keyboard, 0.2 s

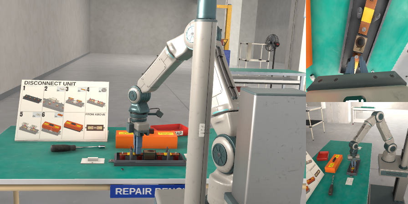R -45 439 1297, 0 100 0, 41 0 -91, 13. Base. Camera 1339, 1 18 98, 100 -4 0

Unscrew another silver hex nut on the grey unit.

> d1 w3 e23
